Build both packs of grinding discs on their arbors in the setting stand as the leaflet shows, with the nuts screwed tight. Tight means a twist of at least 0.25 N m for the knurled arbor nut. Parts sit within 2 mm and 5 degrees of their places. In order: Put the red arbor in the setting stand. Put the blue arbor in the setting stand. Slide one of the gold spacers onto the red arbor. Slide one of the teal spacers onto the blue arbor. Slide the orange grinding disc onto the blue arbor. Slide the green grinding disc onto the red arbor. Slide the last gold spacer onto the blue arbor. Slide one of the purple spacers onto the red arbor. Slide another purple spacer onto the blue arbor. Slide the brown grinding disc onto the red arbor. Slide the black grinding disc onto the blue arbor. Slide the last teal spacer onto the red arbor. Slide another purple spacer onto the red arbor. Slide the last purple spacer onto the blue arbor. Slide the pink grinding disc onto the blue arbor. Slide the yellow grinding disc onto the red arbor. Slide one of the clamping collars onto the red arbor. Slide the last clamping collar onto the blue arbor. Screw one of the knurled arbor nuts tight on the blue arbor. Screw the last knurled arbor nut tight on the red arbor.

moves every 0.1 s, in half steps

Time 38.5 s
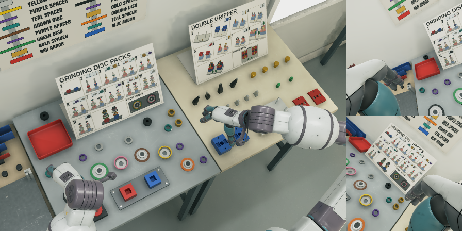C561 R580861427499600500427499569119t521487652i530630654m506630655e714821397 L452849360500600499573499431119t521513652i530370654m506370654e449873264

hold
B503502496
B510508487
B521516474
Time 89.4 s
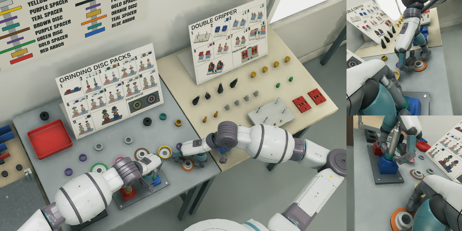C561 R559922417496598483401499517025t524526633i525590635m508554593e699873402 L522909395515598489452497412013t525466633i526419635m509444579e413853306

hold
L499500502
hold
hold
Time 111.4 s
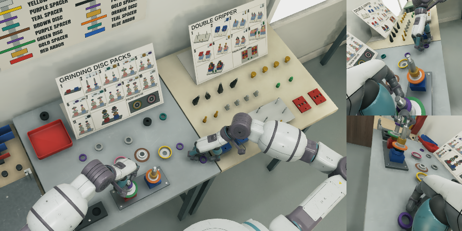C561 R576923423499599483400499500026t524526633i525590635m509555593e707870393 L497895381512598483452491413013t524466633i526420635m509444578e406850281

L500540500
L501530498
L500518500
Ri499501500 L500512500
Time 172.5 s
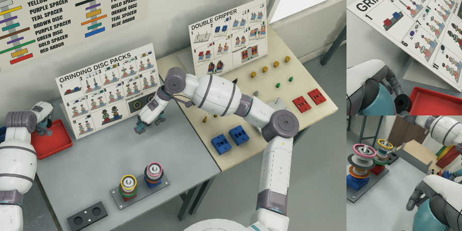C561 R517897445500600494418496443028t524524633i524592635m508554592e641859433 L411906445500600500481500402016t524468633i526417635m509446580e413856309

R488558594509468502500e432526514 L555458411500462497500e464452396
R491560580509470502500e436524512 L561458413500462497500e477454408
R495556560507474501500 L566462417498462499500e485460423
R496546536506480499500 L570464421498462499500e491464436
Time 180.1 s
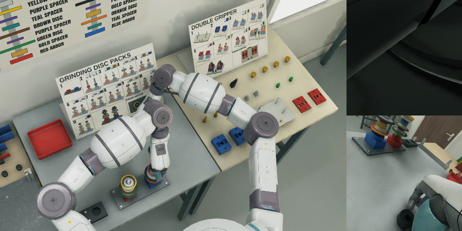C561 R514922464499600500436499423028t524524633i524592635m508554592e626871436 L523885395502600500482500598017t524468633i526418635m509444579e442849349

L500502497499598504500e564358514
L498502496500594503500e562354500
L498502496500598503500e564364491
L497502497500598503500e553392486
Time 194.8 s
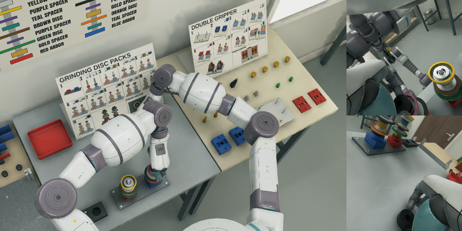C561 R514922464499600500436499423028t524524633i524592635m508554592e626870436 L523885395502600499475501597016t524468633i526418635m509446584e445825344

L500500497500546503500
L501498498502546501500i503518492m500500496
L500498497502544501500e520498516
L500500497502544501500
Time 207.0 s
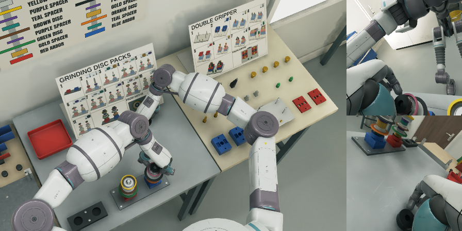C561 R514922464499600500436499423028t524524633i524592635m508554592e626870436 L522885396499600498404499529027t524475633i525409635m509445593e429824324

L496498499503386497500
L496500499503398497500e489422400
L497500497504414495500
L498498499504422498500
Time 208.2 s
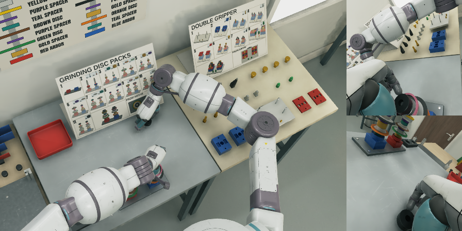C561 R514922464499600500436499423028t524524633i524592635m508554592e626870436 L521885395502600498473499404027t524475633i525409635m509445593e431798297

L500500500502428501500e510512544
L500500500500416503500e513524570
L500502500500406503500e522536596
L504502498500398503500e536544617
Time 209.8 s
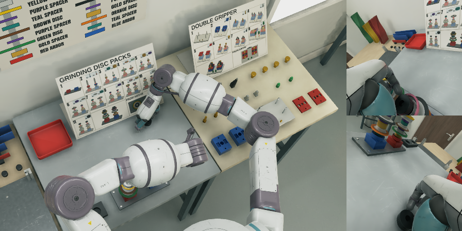C561 R514922464499600500436499423028t524524633i524592635m508554592e626870436 L522885394501600499600499502027t524475633i525409635m509445593e458799337

hold
L500502500
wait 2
Lt500499500
L500500500500502500500t500496500i500504500
Lt500495500i500505500
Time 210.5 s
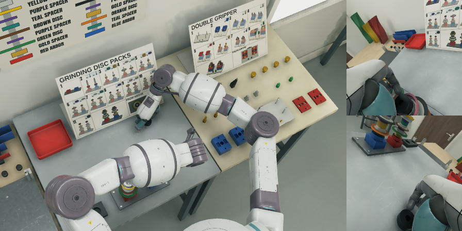C561 R514922464499600500436499423028t524524633i524592635m508554592e626870436 L522885394501600499600499501026t524474633i525409635m509445593e458799338

Lt500495500i500505500
Li500505500
Li500505500
Lt500503500i500501500
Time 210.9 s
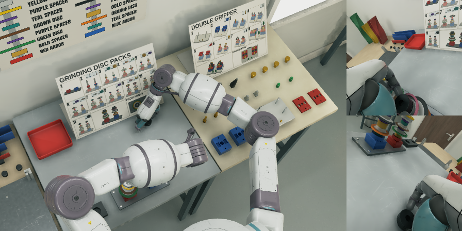C561 R514922464499600500436499423028t524524633i524592635m508554592e626870436 L522885394501600499600499501019t524469633i525415635m509445593e458799338

L500500500500508500500t501496498i501505497m500500498
L499500502500546500500t501489496i502511495m500501496
L499500502500586500500t502484494i503516493e440512456
L497498500501610498500t501486495m500500496
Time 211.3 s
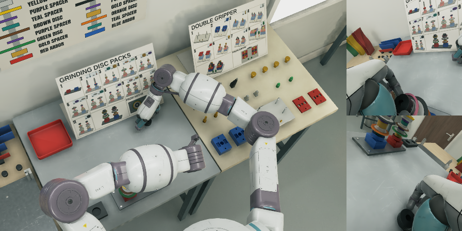C561 R514922464499600500436499423028t524524633i524592635m508554592e626870436 L522886394501600498596499471016t525468632i526416634m509446590e453801334

L497498500501616498500t501484495i503517494m500500496e400540423
L496498502503614497500m500500496
L497498503503612497500i503518493m500500496e395568411
L499498502503606497500m500500496
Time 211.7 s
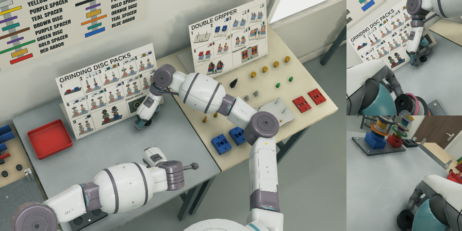C561 R514922464499600500436499423028t524524633i524592635m508554592e626870436 L521885395500600498553498415016t525467633i526416635m509446585e433811318

L500498503503598497500e420574427
L500498503501592496500m500500496
L500498503501586496500
L499500502501580496500e464562468
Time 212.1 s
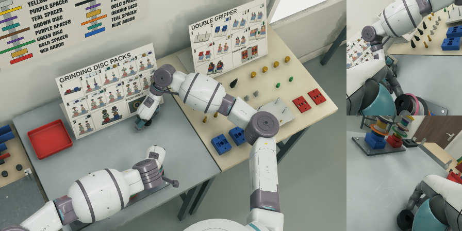C561 R514922464499600500436499423028t524524633i524592635m508554592e626870436 L521885395499600499486499401016t525468633i526417635m509446580e420825307

L500500503500578497500m500498499
L500500503500576497500
L503500503500578497500
L500500503500578497500e496562527
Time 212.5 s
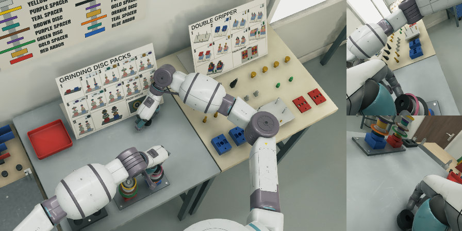C561 R514922464499600500436499423028t524524633i524592635m508554592e626870436 L521885396500600500430500428017t525467633i526417635m509444579e416837306

L503500503497582497500
L503500503498586499500
L504500501498594499500e527554574
L504500501497602500500
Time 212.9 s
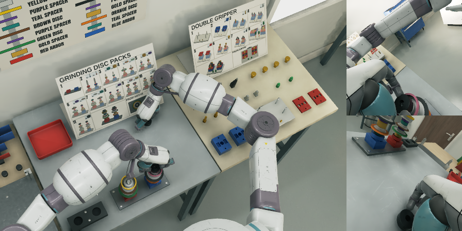C561 R514922464499600500436499423028t524524633i524592635m508554592e626870436 L522885396501600501402501482017t525467633i526417635m509444579e418850317

L506500499497610500500e559540605
L506500499497614500500
L504500498497616503500e576518603
L505500497499618504500e581502597
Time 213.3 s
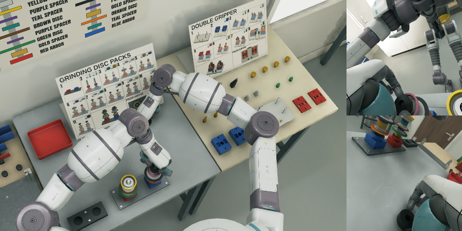C561 R514922464499600500436499423028t524524633i524592635m508554592e626870436 L522885396502600500413502550017t525468633i526417635m509444579e430857337

L505500497499618504500e581464584
L503500497499618504500e574406558
L501500496499612504500e570372537
L501500496501604506500e567360519
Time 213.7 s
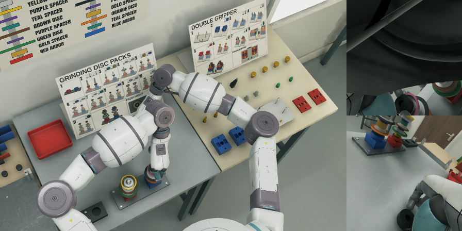C561 R514921464499600500436499423028t524524633i524592635m508554592e626869436 L523885395503600500489501599017t525468633i526417635m509444579e444842349

L498500496501600506500e569356505
L497500497502602504500e564360491
L497498497502598504500e553390486
L497498497502564504500e530442491
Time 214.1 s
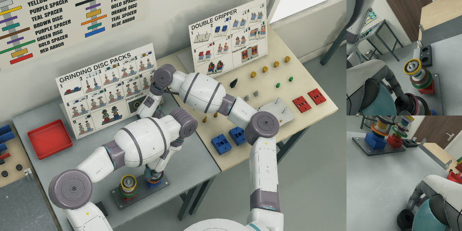C561 R514922464499600500436499423028t524524633i524592635m508554592e626870436 L523885394502600499557500582017t525468633i526417635m509444579e456817349

hold
hold
hold
L500500500500500500500
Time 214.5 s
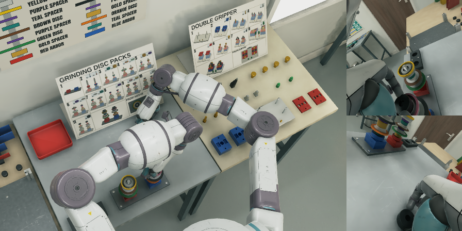C561 R514922464499600500436499423028t524524633i524592635m508554592e626870436 L523885394501600499565500576017t525468633i526417635m509444579e458814348

Lt500488496i502513495
Lt500496499i501505499
L500500500500498500500t500501500i500500501
L500500500i500499500
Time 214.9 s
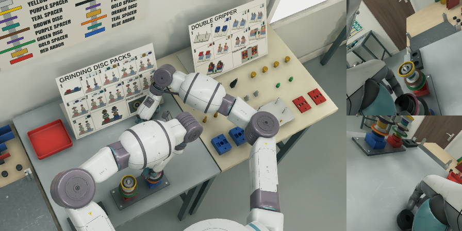C561 R514922464499600500436499423028t524524633i524592635m508554592e626870436 L523885394501600499565500576018t525469634i526416636m509444579e458815349

L500500500500492500500t500501499
L500500500500454500500t500501499i500499499e499492494
L502502501500412500500t500503500i499497499e490490487
L499500504500390500500t500507500i499493499m500501504e478490477
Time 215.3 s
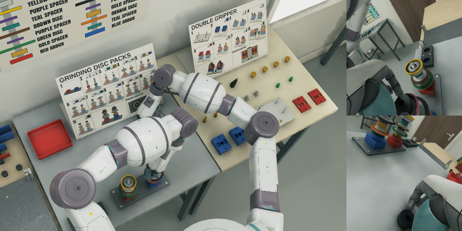C561 R514922464499600500436499423028t524524633i524592635m508554592e626870436 L523885394500600499538501592021t524471633i525414635m509444579e458813347

L497500503500384500500t500507500i499494500m500500507e463496467
L497500503501382498500t500503500m500500507e432534463
L499498504500382497500t500499500i500499500m500500507e402582458
L496500505501382496500i500501500m500501506e388610450
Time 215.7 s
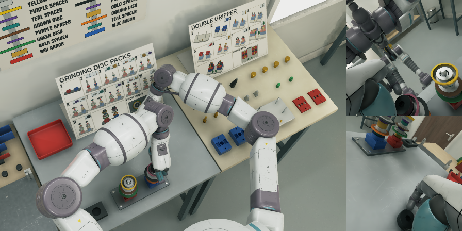C561 R514922464499600500436499423028t524524633i524592635m508554592e626870436 L523885395499600500467500594030t524477633i525408635m509444586e446819340

L495502503500382497500m500501505
L494500501500382497500m500501503e420516408
L498496499501384496500e434474391
L498496499503384497500m500500501e447452384
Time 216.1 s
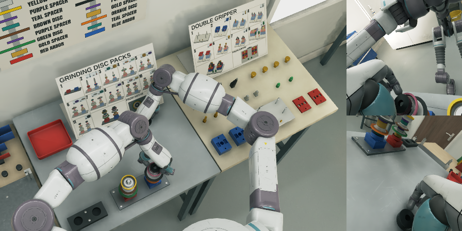C561 R514922464499600500436499423028t524524633i524592635m508554592e626870436 L522886396499600498408499539027t524475633i525409635m509446592e429825324

L496498499503386497500e466434387
L496500499503398497500e486422398
L497498497505412497500
L498498499504422498500e528402428
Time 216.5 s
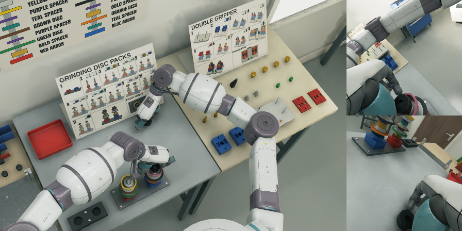C561 R514922464499600500436499423028t524524633i524592635m508554592e626870436 L522886396500600498410499457027t524475633i525409635m509446593e427809304

L498498499503434500500e530420447
L498498499503442500500e514460465
L498500499503446500500e497492479
L498500499503448500500e495500488
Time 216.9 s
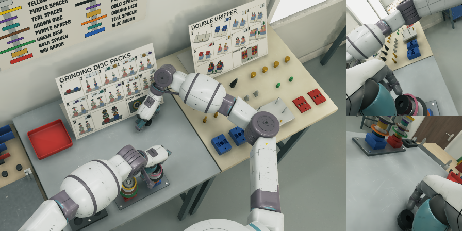C561 R514922464499600500436499423028t524524633i524592635m508554592e626870436 L522885396501600498437499422027t524475633i525409635m509446593e430799297

L498500499502446501500e499498494
L500500497502442501500e506496502
L501500498502438501500e511490512
L501498498502438501500e513494521
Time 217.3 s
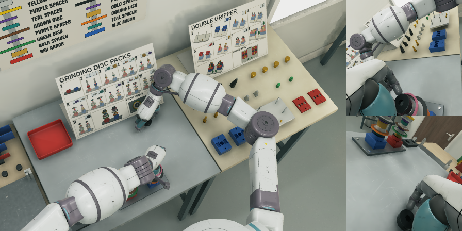C561 R514922464499600500436499423028t524524633i524592635m508554592e626870436 L521885395501600498473499404027t524475633i525409635m509446593e431798297

L500498500502428501500e511508543
L501500498502416501500e513528570
L502500501500406503500e519538596
L503502500500398503500e536544617
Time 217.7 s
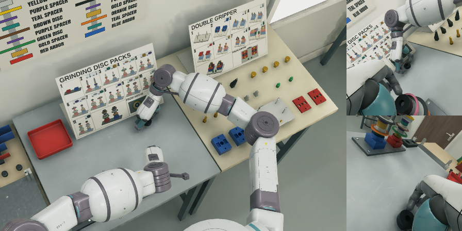C561 R514922464499600500436499423028t524524633i524592635m508554592e626870436 L521885395502600499522498402027t524475633i525409635m509446593e433803309

L503500500500392503500e565514616
L504500498499388504500
L505498497496384505500e605458589
L507500498496382505500
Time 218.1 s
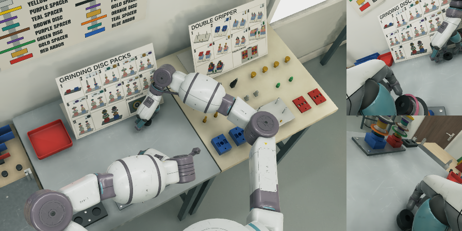C561 R514922464499600500436499423028t524524633i524592635m508554592e626870436 L521885394503600500584497446027t524475633i525409635m509446593e447802330

L506500499498396506500e586476563
L503502500496440505500
L500500500497478503500
hold
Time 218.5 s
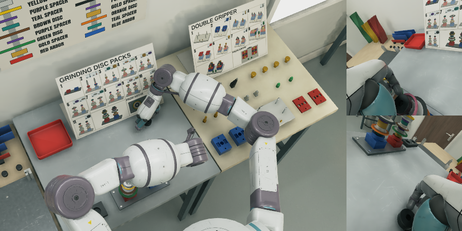C561 R514922464499600500436499423028t524524633i524592635m508554592e626870436 L522885394502600500600498502027t524475633i525409635m509446593e458800338

hold
hold
L500500500499502502500t500499500i500501500
Lt500496500i501504500
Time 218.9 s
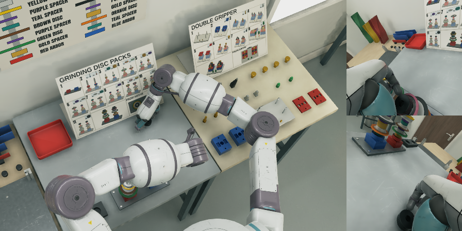C561 R514922464499600500436499423028t524524633i524592635m508554592e626870436 L522885394501600499600499502027t524475633i525410635m509446593e459799338

L500500500500502500500t500495500i501505500
L500500500t500495500i501505500
Li500505500
Lt500501500i499500500
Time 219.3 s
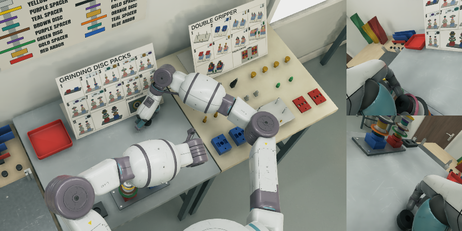C561 R514922464499600500436499423028t524524633i524592635m508554592e626870436 L522885394501600499600499501019t524470633i525415635m509446593e458800338

Lt500496498i500505498m500500498
L500500500500508500500t501489496i502512495m500501496
L500500500500546500500t502484495i503517493
L497500500501586498500m500500496e439514455
